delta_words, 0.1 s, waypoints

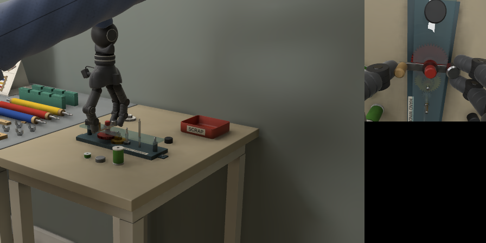R -219 439 1435, -1 100 0, 55 1 83, 74, tips 0 -48 176, 15 49 178, -15 47 178. Base. Camera 506, 1 29 96, 100 -2 0

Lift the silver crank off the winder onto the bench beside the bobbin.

R up 6 tipaway 0 close 14t500527495i500476497m500479497 B500500500
